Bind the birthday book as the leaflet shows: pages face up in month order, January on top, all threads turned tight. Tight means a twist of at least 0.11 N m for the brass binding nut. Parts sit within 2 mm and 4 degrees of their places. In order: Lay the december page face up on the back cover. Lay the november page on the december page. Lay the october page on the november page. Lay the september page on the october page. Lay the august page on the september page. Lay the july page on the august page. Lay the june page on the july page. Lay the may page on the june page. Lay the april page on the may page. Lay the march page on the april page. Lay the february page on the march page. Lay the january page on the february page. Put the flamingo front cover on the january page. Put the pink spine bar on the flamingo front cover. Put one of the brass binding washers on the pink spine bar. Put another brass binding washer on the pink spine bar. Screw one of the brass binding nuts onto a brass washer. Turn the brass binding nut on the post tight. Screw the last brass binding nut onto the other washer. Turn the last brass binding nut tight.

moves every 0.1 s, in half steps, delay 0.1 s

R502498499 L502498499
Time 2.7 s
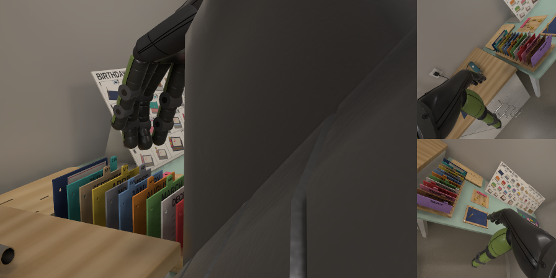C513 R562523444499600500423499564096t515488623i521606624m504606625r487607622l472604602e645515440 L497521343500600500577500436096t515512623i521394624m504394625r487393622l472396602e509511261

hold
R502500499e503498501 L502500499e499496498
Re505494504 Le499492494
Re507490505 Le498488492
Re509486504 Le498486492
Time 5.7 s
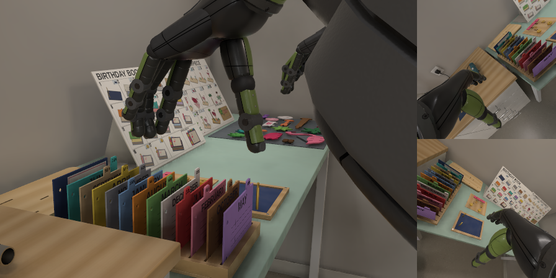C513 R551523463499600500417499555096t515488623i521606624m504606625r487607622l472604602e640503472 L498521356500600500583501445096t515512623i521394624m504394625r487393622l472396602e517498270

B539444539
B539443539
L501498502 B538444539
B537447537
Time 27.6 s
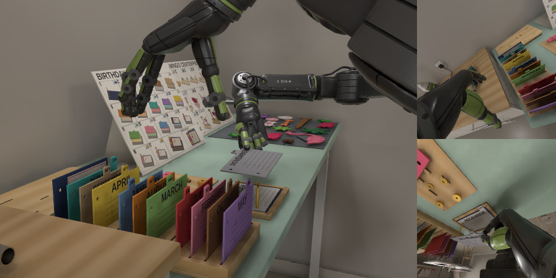C513 R523563503496513401519597512000t514541624i516553625m507545562r490542556l478542551e597530545 L489521391500600500596500471096t515512623i521394624m504394625r487393622l472396602e533498314

hold
R502500499
hold
hold
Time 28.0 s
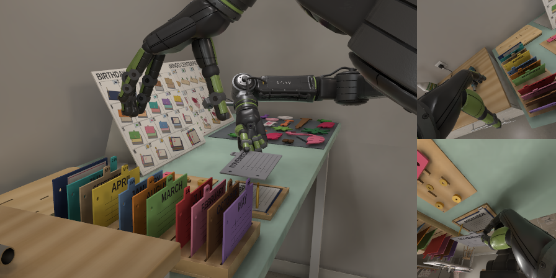C513 R523564503495513401519597512000t514541624i516553625m507545562r490542556l478542551e597531545 L489521391500600500596500471096t515512623i521394624m504394625r487393622l472396602e533498314

hold
R503504496496500500500
R503512494492500502500
R503514494494498501500
R503510496
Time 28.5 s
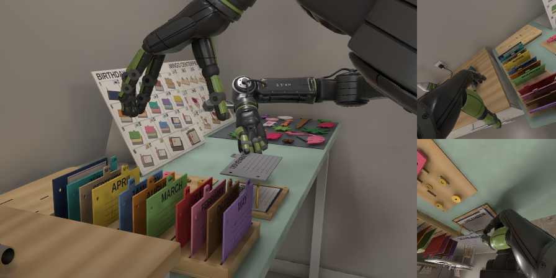C513 R523565503496511401519598510000t514541624i516553625m507545562r490542556l478542551e597532544 L489521391500600500596500471096t515512623i521394624m504394625r487393622l472396602e533498314

R501512497498500501500
R501516497
R500520500
R500520500
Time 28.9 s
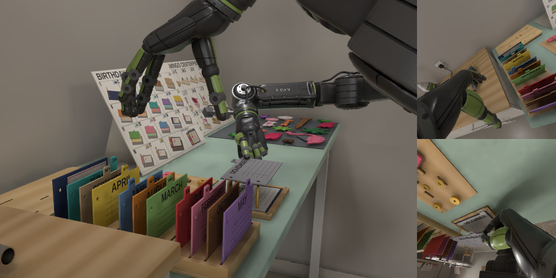C513 R523569502496509400518598508000t514541624i516553625m507545562r490542556l478542551e597534544 L489521391500600500596500471096t515512623i521394624m504394625r487393622l472396602e533498314

R502520499t506524489i504478489
R503516496
R503510498
hold
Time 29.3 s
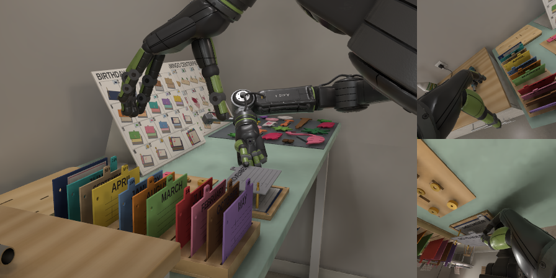C513 R523574502496509400518598508000t515541624i517553625m507545562r490542556l478542551e597535543 L489521391500600500596500471096t515512623i521394624m504394625r487393622l472396602e533498314

hold
hold
R501500497505500497500
R501502497510500497500
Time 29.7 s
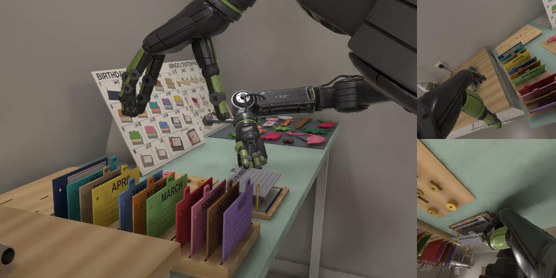C513 R523574502496509400518598508000t515541624i518553625m507545562r490542556l478542551e597536543 L489521391500600500596500471096t515512623i521394624m504394625r487393622l472396602e533498314

R501502497513500495500
R499502498515500494500
R500502496513500495500
R501502497510500497500t504518492i502483492
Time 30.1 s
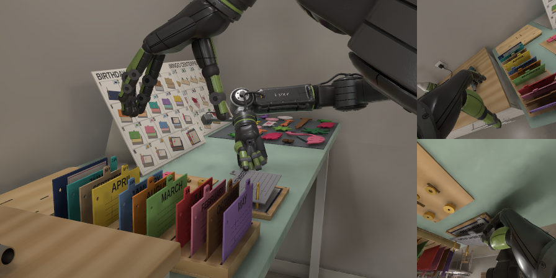C513 R523576502496516401521596515000t515541624i518553625m507545562r490542556l478542551e596534543 L489521391500600500596500471096t515512623i521394624m504394625r487393622l472396602e533498314

Rt501506498i500494498e497488502
Rt500499500i499501500
Rt500497500i499503500
Rt500497500i500502500
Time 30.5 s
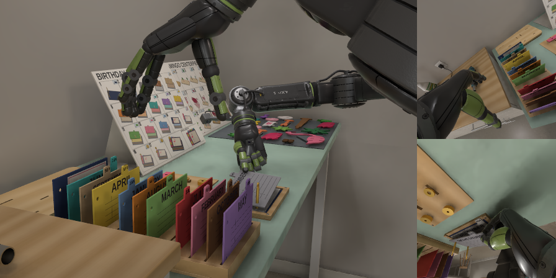C513 R523577502497522403523595521000t515540624i517554625m507545562r490542556l478542551e595532544 L489521391500600500596500471096t515512623i521394624m504394625r487393622l472396602e533498314

hold
hold
R503498501503500498500
R504498503510500497500
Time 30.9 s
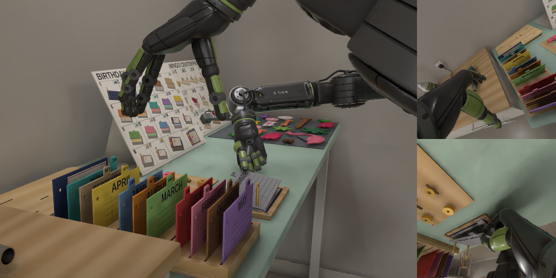C513 R523576501497522402523595521000t515538624i517556625m507545562r490542556l478542551e595532544 L489521391500600500596500471096t515512623i521394624m504394625r487393622l472396602e533498314

R504498507515500494500
R504498511518500492500
R505492518515500494500
R508480523510500497500
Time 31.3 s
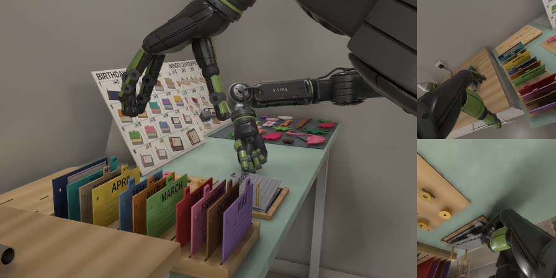C513 R523577503498532405528591530000t515537624i517556625m507545562r490542556l478542551e594530544 L489521391500600500596500471096t515512623i521394624m504394625r487393622l472396602e533498314

R510458522506500499500
R509434511504500503500t500499500i499501500m500499504r500500503l500499501
R506426490504496516500t500498500r500499504l501498505
R500428468506492531500i499502500m500499508r501497504l500499504
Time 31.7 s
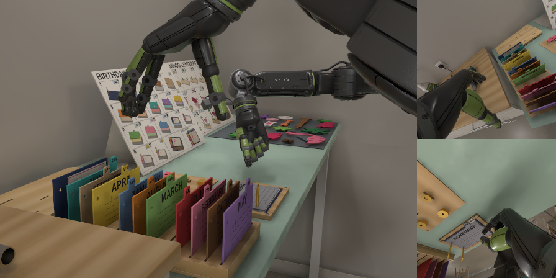C513 R525569507498537407528589535000t515537624i517557625m507545563r490542557l478541551e596526545 L489521391500600500596500471096t515512623i521394624m504394625r487393622l472396602e533498314

R499446453508490543500i499501500m500500504r500499505l500499503
R499464445509490548500l500500502
R500474443510490550500m500500502r500500504
R500478443511490551500r500500502l501500502
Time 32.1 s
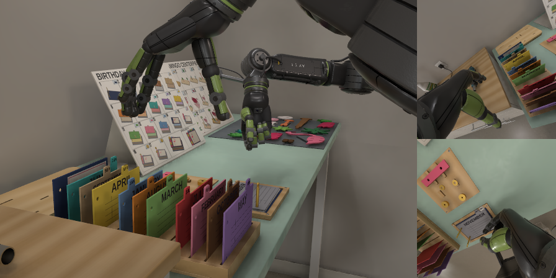C513 R524557498493541409499591542001t515536624i516558625m507544569r490541563l478540556e603523547 L489521391500600500596500471096t515512623i521394624m504394625r487393622l472396602e533498314

R499480441511490551500r500500502
R501486440511490551500m500500502l500500502
R499494441511490551500m500500502r500500501
R500498443511490551500l500500501
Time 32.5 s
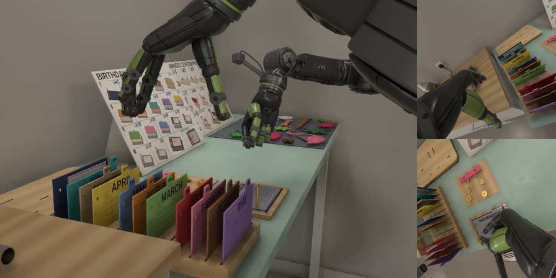C513 R524554486483545412462579548000t515536624i516558625m507544572r490541565l479540558e610524549 L489521391500600500596500471096t515512623i521394624m504394625r487393622l472396602e533498314

R500500443509490552500m500500502
R499500441509490552500
R499500441511490551500
R501500440511490551500
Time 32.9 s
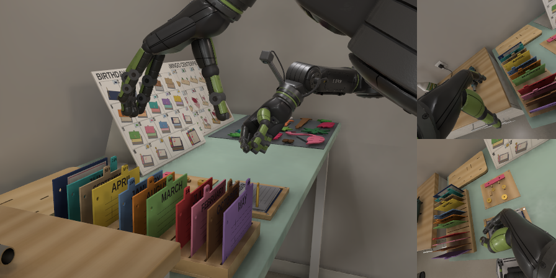C513 R523554475474544414435558549000t515536624i516558625m507544574r490540566l478540559e613527549 L489521391500600500596500471096t515512623i521394624m504394625r487393622l472396602e533498314

R502500442511490551500
R501500444510490550500
R496502452508492539500
R494506457505494529500e485562477
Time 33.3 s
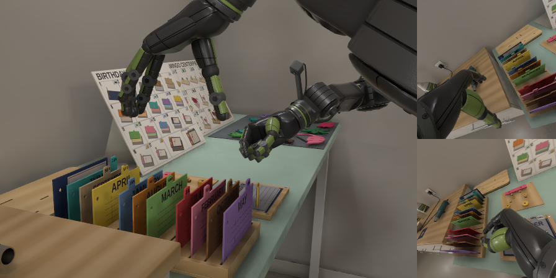C513 R522554460465539415414521546000t515536624i516558625m507544574r490540566l478540559e611536547 L489521391500600500596500471096t515512623i521394624m504394625r487393622l472396602e533498314

R494508460504496523500e492584465
R494510460505496520500e505618444
R486520455502498515500e508634420
R480530449500500509500e502628402
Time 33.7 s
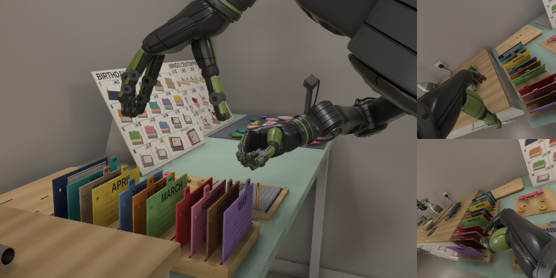C513 R520556451462535415409503542000t515536624i516558625m507544574r490540566l478540559e609555539 L489521391500600500596500471096t515512623i521394624m504394625r487393622l472396602e533498314

R483528457e502596414
R489520472500502500500e501560437
R495510487e503532464
R500502496e504518479
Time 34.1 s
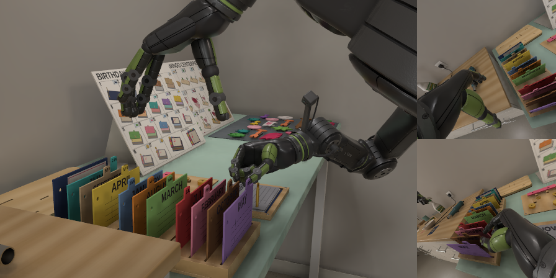C513 R516562443461534415409499542000t515536624i516558625m507544574r490540566l478540559e609575522 L489521391500600500596500471096t515512623i521394624m504394625r487393622l472396602e533498314

R502498499
hold
hold
R499500494
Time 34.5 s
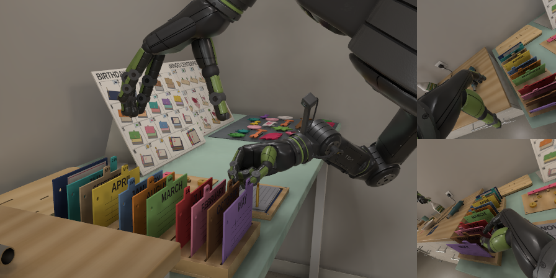C513 R516563442460534415409499542000t515536624i516558625m507544574r490540566l478540559e610578519 L489521391500600500596500471096t515512623i521394624m504394625r487393622l472396602e533498314

R498502488
R496504484e494514478
R497504486e499520473
R496502489e499518473
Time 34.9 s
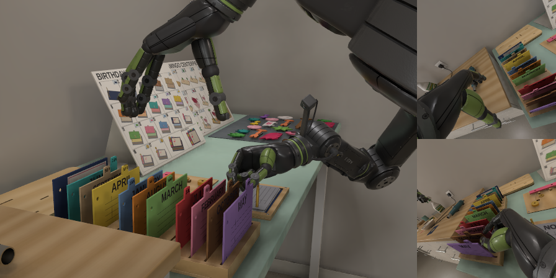C513 R515563439460534415409499542000t515536624i516558625m507544574r490540566l478540559e609579516 L489521391500600500596500471096t515512623i521394624m504394625r487393622l472396602e533498314

R498502492t500504500i500495500e500514479
R500500496e500508488
Ri501495500e500502496
Rt500503500i501495499
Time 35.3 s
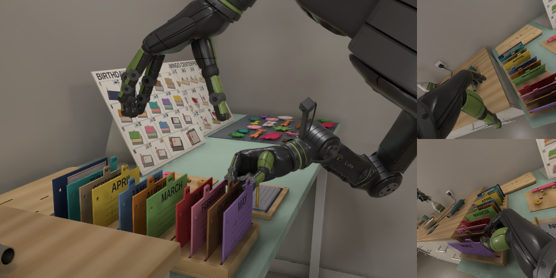C513 R514564437460534415409499542000t515537624i516556626m507544574r490540566l478540559e608582512 L489521391500600500596500471096t515512623i521394624m504394625r487393622l472396602e533498314

Rt501504499i501494498
Rt502514495i503485494m500500497r500500498l501500498
Rt503523490i504478489r500500497
Rt503524489i504477488m500500497l501501497
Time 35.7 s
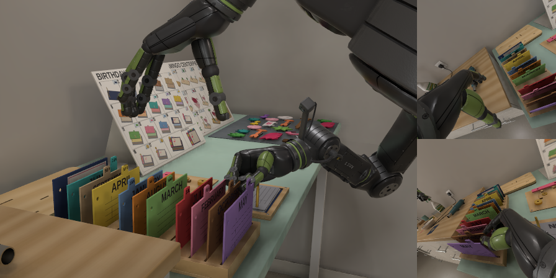C513 R514564437460534415409499542000t515539624i517553625m507544574r490540565l478540559e608582512 L489521391500600500596500471096t515512623i521394624m504394625r487393622l472396602e533498314

R503496501t502524489i503476488m500500497r500500497
R503486501t503524489m500500497r500500497l500500498
R502472503m500500497l500500498
R505460509m500500497r500500497l500500498
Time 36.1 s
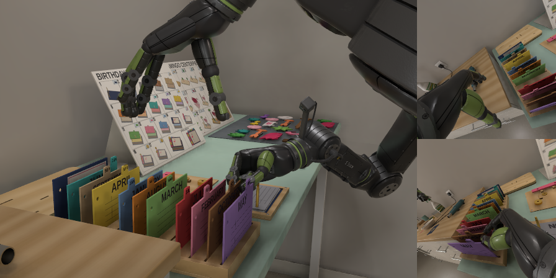C513 R514563437460534415409499542000t515540624i517552625m507544569r490540562l479540555e608582512 L489521391500600500596500471096t515512623i521394624m504394625r487393622l472396602e533498314

R511456519500498500500
R517450543m500500497r500501497l500501498
R528448569
R538450591m500500497r500501498l500501498
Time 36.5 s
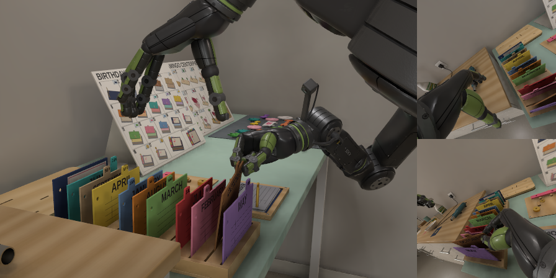C513 R516554442461534415409499542000t514541624i517552625m507544566r490541559l478541553e606578518 L489521391500600500596500471096t515512623i521394624m504394625r487393622l472396602e533498314

R543454604
R544464611499500498500
R542474612497500495500t505523490m500501499r499501499
R527484588492502477500
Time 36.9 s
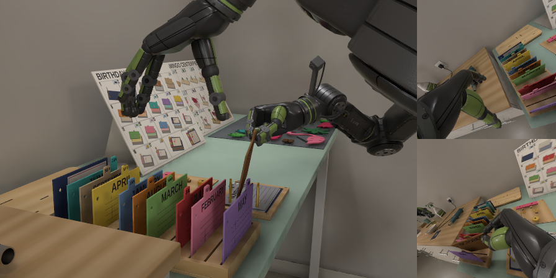C513 R524545463461535415409500542000t514541623i517552625m507544563r490541557l478542551e621559537 L489521391500600500596500471096t515512623i521394624m504394625r487393622l472396602e533498314

R509494564486504459500
R498502545482504453500
R493506536482504448500
R492508530482502448500
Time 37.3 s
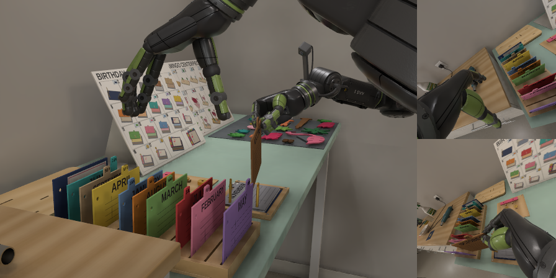C513 R528543479467536413414526543000t514541623i517552625m507545563r490542556l478542551e630538547 L490521391500600500596500472096t515512623i521394624m504394625r487393622l472396602e533498314

R493508529483502450500
R494510531482502448500
R494510531483504450500t506523490r500501499
R493514529483504450500
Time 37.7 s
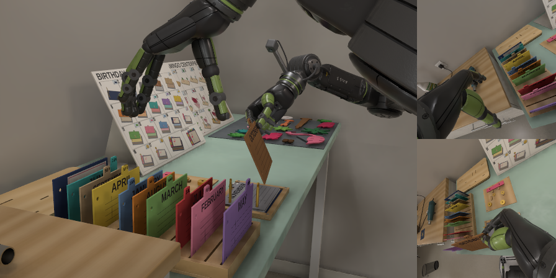C513 R526545486478534408432562539000t514541623i517552625m507545563r490542556l478542551e622539547 L489521391500600500596500471096t515512623i521394624m504394625r487393622l472396602e533498314

R493520529483504450500
R493524529483502450500
R494528531483502450500
R494528531483504450500
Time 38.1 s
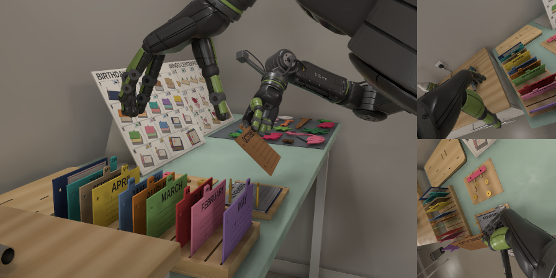C513 R525550493488527405462588530000t514541624i517552625m507545563r490543556l478542551e611541545 L489521391500600500596500471096t515512623i521394624m504394625r487393622l472396602e533498314

R495528528485504449500
R496528525485502453500
R495526524485502458500
R497526520489502465500t507523489
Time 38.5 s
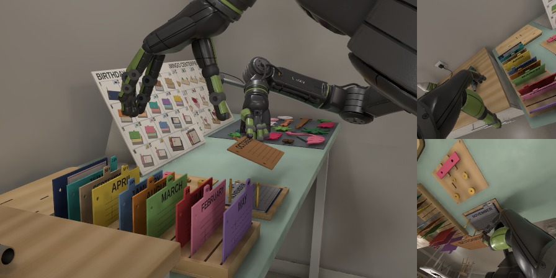C513 R524556499494518402498598518000t514541624i517552625m507545563r490543556l478542551e601542543 L489521391500600500596500471096t515512623i521394624m504394625r487393622l472396602e533498314

R499526514492502474500
R499524507495500487500
R501522502500500496500
R502516499
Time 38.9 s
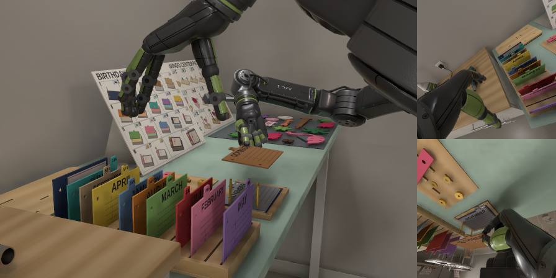C513 R523561503495512401518598511000t515541623i517552625m507545563r490543556l478542551e596544540 L489521391500600500596500471096t515512623i521394624m504394625r487393622l472396602e533498314

R502508499
hold
R502500499
hold
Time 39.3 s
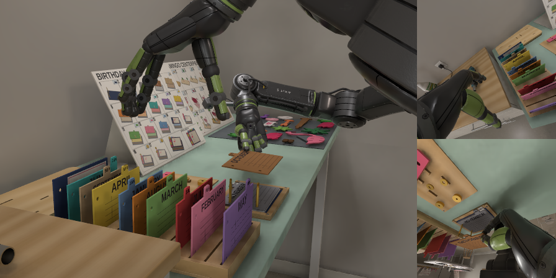C513 R523564503496513401519598512000t515541623i517552625m507545563r490543556l478542551e596545540 L489521391500600500596500471096t515512623i521394624m504394625r487393622l472396602e533498314

hold
hold
R501498497502502495500
R500502496505502488500
R500510496506502490500
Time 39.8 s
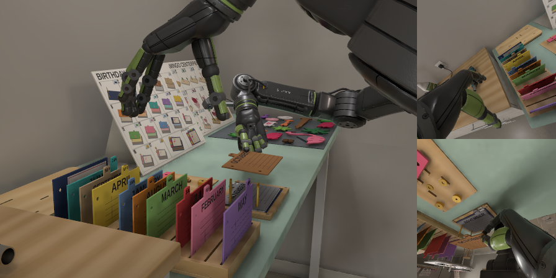C513 R523564503495513401521597512000t515541623i517552625m507545563r490543556l478542551e596544540 L489521391500600500596500471096t515512623i521394624m504394625r487393622l472396602e533498314

R501518497
R501520497501500497500
R502518499
R502518499
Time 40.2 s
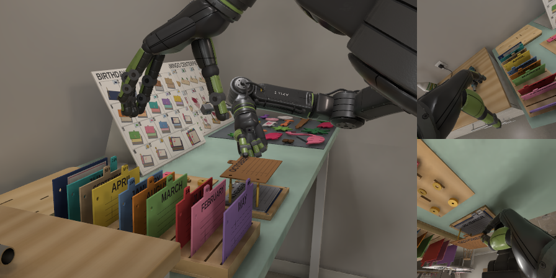C513 R523568502495516401526596514000t515541623i517552625m507545563r490543556l478542551e594545539 L489521391500600500596500471096t515512623i521394624m504394625r487393622l472396602e533498314

R500520500
R502520499t508523489
R503516498
R503510498
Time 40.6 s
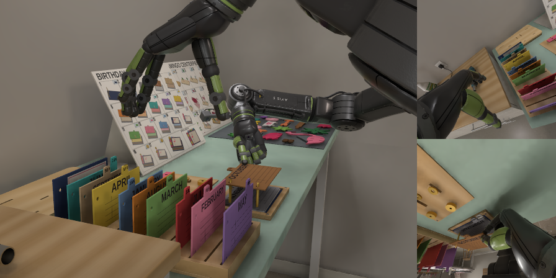C513 R522573502495516401526596514000t515541623i517552625m507545563r490543556l478542551e594547538 L489521391500600500596500471096t515512623i521394624m504394625r487393622l472396602e533498314

hold
hold
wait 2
R501498497
R501496497
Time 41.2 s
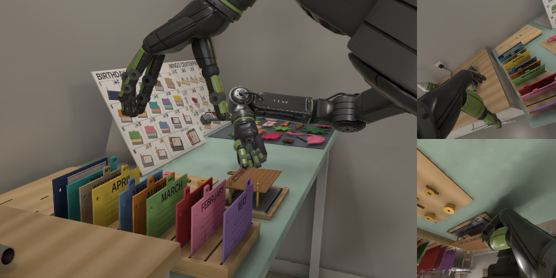C513 R523574502495516401526596514000t515541623i517552625m507545563r490543556l478542551e595547538 L489521391500600500596500471096t515512623i521394624m504394625r487393622l472396602e533498314

R501496497
hold
R501498497
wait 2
R501500497504500500500
R501500497511500499500
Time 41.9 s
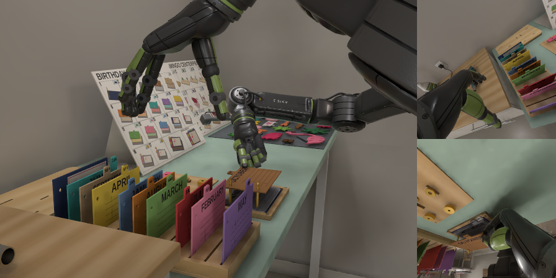C513 R523574502495516401526595514000t515541623i517552625m507545563r490543556l478542551e595547538 L489521391500600500596500471096t515512623i521394624m504394625r487393622l472396602e533498314

R500502496517500497500
R500504496519500496500
R500502496514500497500
R501500497510500497500t506517493i503481492
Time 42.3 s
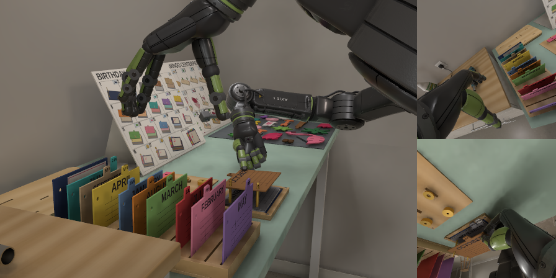C513 R522576502496527404528593525000t515542623i517553626m507545563r490543556l478542551e594546539 L489521391500600500596500471096t515512623i521394624m504394625r487393622l472396602e533498314

R503500496506500499500t502505498i501493497
R503500496t500499500i500501500
Rt501496500i501503500
Rt501496500
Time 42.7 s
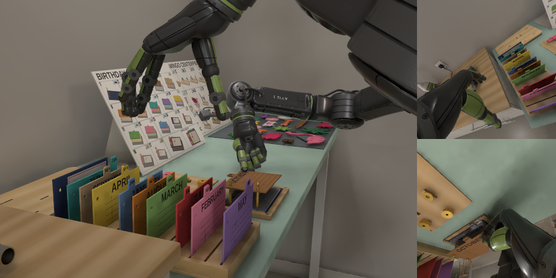C513 R522576502496531405529592528000t514541623i517555626m507545563r490543556l478542551e593545539 L489521391500600500596500471096t515512623i521394624m504394625r487393622l472396602e533498314

hold
R502498499502500499500
R501498502503500498500t500501500
R502498503508500498500t500501500
